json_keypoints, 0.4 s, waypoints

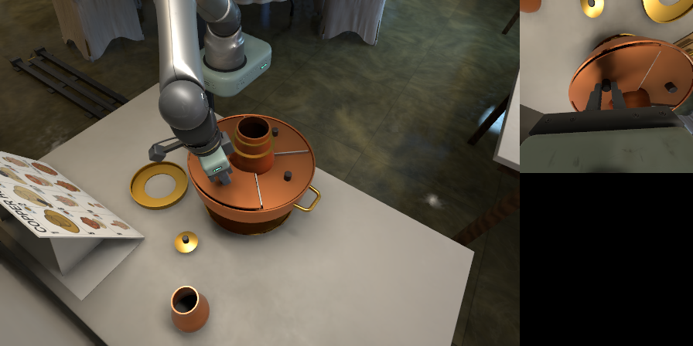R 437 -497 914, 13 23 -97, -85 52 0, 17. Base. Camera 709 -803 1456, -31 53 -79, 82 57 6
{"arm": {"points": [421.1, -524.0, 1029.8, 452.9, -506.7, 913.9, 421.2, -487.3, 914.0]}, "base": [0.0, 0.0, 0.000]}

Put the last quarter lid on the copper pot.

{"arm": {"points": [420.3, -522.8, 1014.1, 445.7, -500.4, 898.5, 428.7, -489.9, 898.6]}, "base": [0.2, 0.0, 0.000]}
